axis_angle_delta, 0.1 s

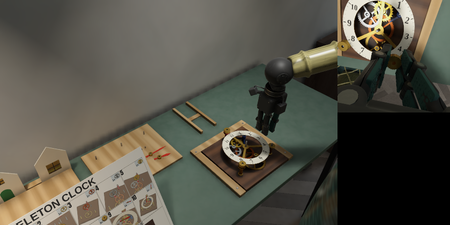R 570 -343 166, 0 1 -100, -3 -100 -1, 20. Base. Camera 80 381 918, 65 -41 -64, -56 -83 -3

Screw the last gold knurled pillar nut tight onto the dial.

position: -1.6 -2.9 -2.9; rotation: -0.02 0.02 1.00 6.8; gripper: 1.4
base: 0.0 0.0 0.0
